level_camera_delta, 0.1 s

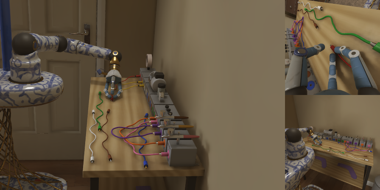R -119 635 1664, 2 64 -77, 0 77 64, 24, tips 0 -32 147, 12 7 147, -12 7 147. Base. Camera 660, 2 35 94, 100 -6 0

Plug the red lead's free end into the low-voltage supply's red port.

R500505506500500500501t500500499i500500500m500500500 B500500500
